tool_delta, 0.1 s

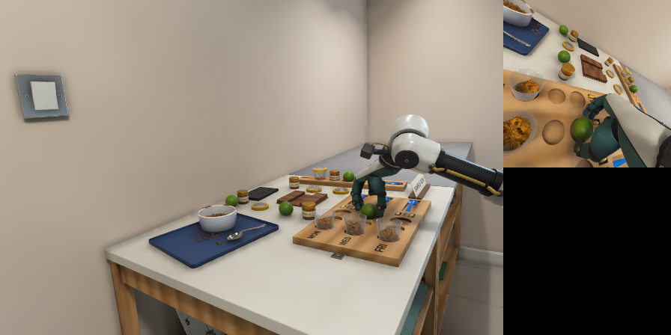R 286 277 779, 0 100 0, -39 0 92, 52, tips 15 13 125, 24 80 125, 6 80 126, -10 41 61, -22 40 55. Base. Camera 316, -1 18 98, 100 7 0

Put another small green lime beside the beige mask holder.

R500500499500500500499t500501500i500501500m500501500r500500502l501499504 B500500500
